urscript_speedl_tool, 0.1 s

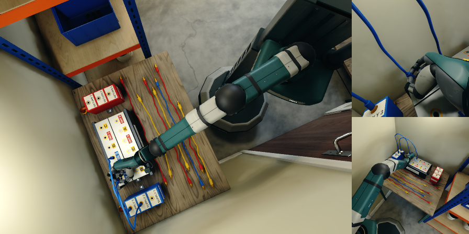R -254 906 -171, -32 35 -88, -95 -8 31, 0, tips 15 37 105, 19 58 109, 7 45 63. Base. Camera 1032, -1 99 12, 100 1 0

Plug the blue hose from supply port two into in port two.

speedl(in_tool([-0.012, -0.008, -0.016, 0.00, 0.00, 0.00]), a=5)
rq_move(255)
set_thumb([0.000, 0.000, 0.000])
set_index([0.000, 0.000, 0.000])
set_middle([0.000, 0.000, 0.000])
set_base([0.000, 0.000, 0.00])
